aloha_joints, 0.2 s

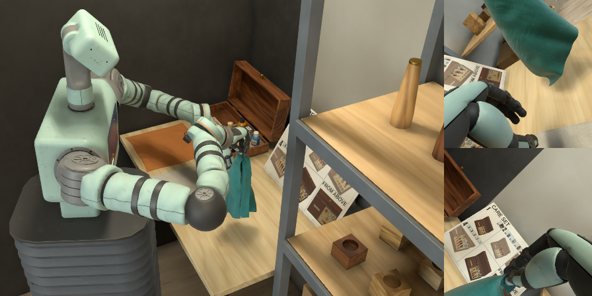R joints 86 48 -71 124 60 -72 91, 449 31 348, 27 21 -94, 74 58 34, 0, tips 12 33 106, 18 40 105, 7 43 106. L joints 17 54 -27 124 69 -75 34, 402 206 143, 0 -1 -100, -80 60 -1, 26, tips 13 -20 104, 18 -58 105, 3 -59 105. Torso joints 299. Base. Camera 313 -1149 1218, 5 81 -59, 100 -6 0
[0.300, 0.950, -0.463, 2.173, 1.203, -1.313, 0.590, 0.32, 0.013, -0.020, 0.104, 0.018, -0.058, 0.105, 0.003, -0.059, 0.105, 1.508, 0.833, -1.237, 2.169, 1.040, -1.263, 1.587, 0.00, 0.012, 0.033, 0.106, 0.018, 0.040, 0.105, 0.007, 0.043, 0.106, 0.299, 0.000, 0.000, 0.000]

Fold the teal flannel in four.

[0.301, 0.950, -0.463, 2.172, 1.203, -1.313, 0.590, 0.32, 0.012, -0.019, 0.105, 0.018, -0.058, 0.105, 0.003, -0.059, 0.105, 1.512, 0.863, -1.200, 2.216, 1.012, -1.275, 1.617, 0.00, 0.016, 0.064, 0.090, 0.015, 0.023, 0.096, 0.004, 0.033, 0.101, 0.299, 0.000, 0.000, 0.000]
